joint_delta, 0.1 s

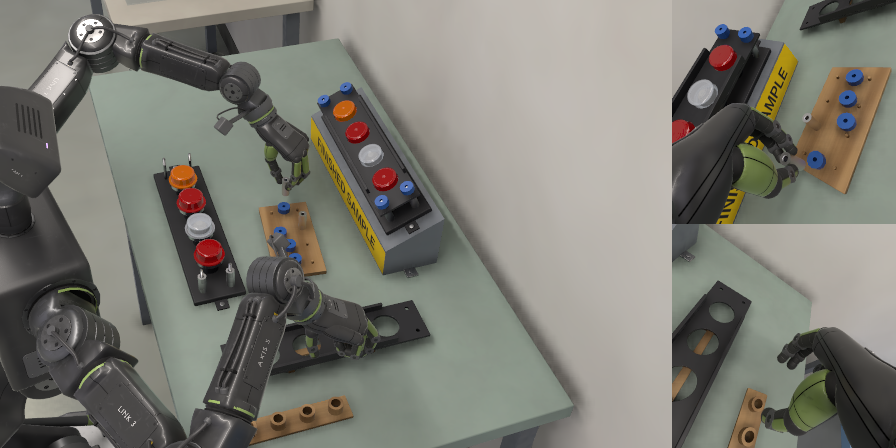R joints 123 83 -93 121 78 -94 54, 401 -394 135, -1 0 -100, 94 -34 -1, 57, tips 15 10 124, 24 83 125, 6 83 125, -10 40 66, -21 39 60. L joints 117 30 -113 86 118 -46 -8, 552 55 81, 1 0 -100, -57 82 -1, 7, tips 15 -34 124, 24 -57 125, 6 -56 125, -10 -40 60, -21 -40 54. Torso joints 301. Base. Camera -95 -1113 1261, 40 60 -70, 86 -51 5

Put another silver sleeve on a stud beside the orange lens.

R501499500499500499500501t500500500m500500500r500500500l501500500 L584567435610459529624493t502490497i499505498m500503499r500499498l500499498 B500500500
